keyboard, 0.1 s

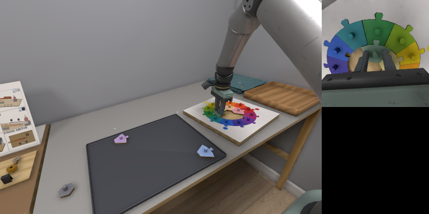R 269 401 672, 0 100 0, -24 0 97, 32. Base. Camera 437, -3 47 88, 100 7 0

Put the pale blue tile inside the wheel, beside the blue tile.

> a1 r6 s1
